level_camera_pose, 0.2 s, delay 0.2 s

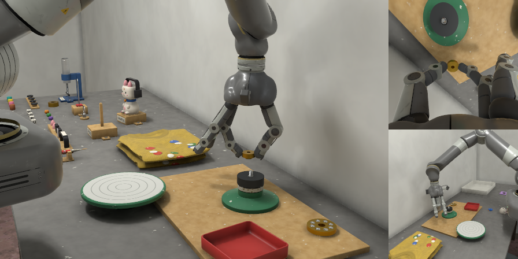R 118 355 1069, -1 100 -1, -96 -1 28, 24, tips 0 -26 176, 30 107 171, 0 21 178, -30 98 175. Camera 453, 0 28 96, 100 1 0
R529589517499600499404499528024t500500500i500500500m500500500r500500500

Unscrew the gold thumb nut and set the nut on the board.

R530602518499600501415499552009t500510497i500502499m500486495
